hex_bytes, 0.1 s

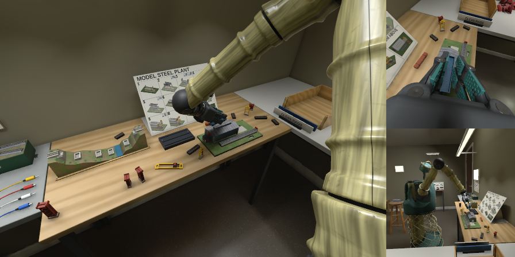R 116 430 641, 63 60 49, 54 12 -83, 18. Base. Head -22 38. Camera 573, 0 61 79, 100 0 0

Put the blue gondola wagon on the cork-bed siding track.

8848888EC7F6805816ED0800800800800800
